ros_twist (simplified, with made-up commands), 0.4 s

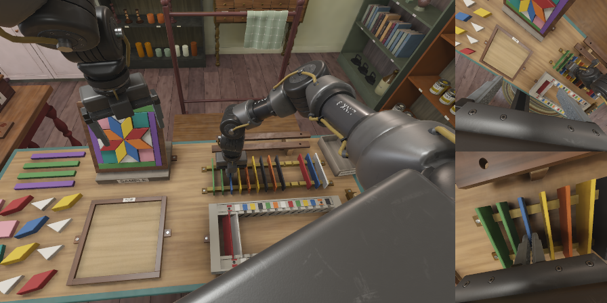R 535 -237 44, 0 0 -100, -38 -92 0, 6. L 529 26 430, 0 0 -100, 0 -100 0, 110. Camera 141 4 803, 52 -30 -80, -46 -89 3

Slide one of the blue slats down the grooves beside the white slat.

right_twist: {linear: {x: 0.000, y: 0.000, z: 0.024}, angular: {x: 0.00, y: 0.01, z: -0.01}}
right_gripper: {position: 0.000}
left_twist: {linear: {x: 0.000, y: 0.000, z: 0.000}, angular: {x: 0.00, y: 0.00, z: 0.00}}
left_gripper: {position: 0.110}
